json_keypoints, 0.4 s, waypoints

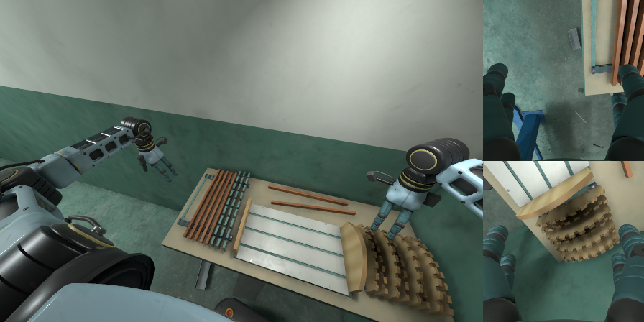R 516 -271 314, -4 -15 -99, 94 -35 1, 112, tips 19 -66 131, 19 66 131, -19 66 131, -19 -66 131. L 407 549 242, 0 0 -100, 0 -100 0, 112, tips 19 66 131, 19 -66 131, -19 -66 131, -19 66 131. Base. Camera 129 35 765, 65 29 -70, 41 -91 0
{"right": {"points": [521.5, -252.5, 432.5, 454.4, -247.7, 313.3, 577.9, -293.5, 314.7], "thumb": [18.6, -65.9, 131.1], "index": [18.6, 65.7, 131.2], "middle": [-18.6, 65.8, 131.2], "ring": [-18.6, -65.8, 131.2]}, "left": {"points": [407.1, 549.3, 361.6, 406.9, 483.2, 241.7, 406.9, 614.9, 241.5], "thumb": [18.6, 66.1, 131.0], "index": [18.6, -66.1, 131.0], "middle": [-18.6, -66.1, 131.0], "ring": [-18.6, 66.2, 131.0]}, "base": [0.0, 0.0, 0.000]}

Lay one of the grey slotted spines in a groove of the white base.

{"right": {"points": [534.1, -344.9, 520.3, 512.9, -285.6, 398.7, 550.8, -411.7, 401.9], "middle": [-18.6, 65.7, 131.2], "ring": [-18.6, -65.7, 131.2]}, "left": {"points": [406.8, 549.0, 361.9, 406.5, 482.9, 242.0, 406.5, 614.6, 241.7]}, "base": [-0.2, 0.0, 0.000]}
